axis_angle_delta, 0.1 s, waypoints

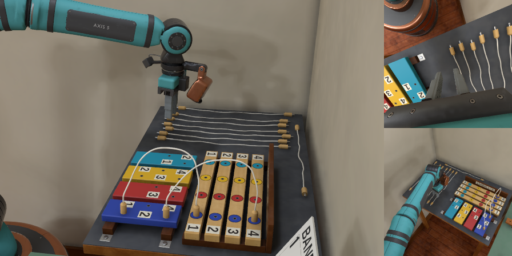R 611 -195 109, -5 6 -100, 74 67 0, 27. Base. Camera 45 -1278 642, 46 78 -43, 86 -51 0

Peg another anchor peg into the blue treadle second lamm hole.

position: 1.0 2.7 -2.8; rotation: 0.40 0.41 0.82 9.5
base: 0.0 0.0 0.0
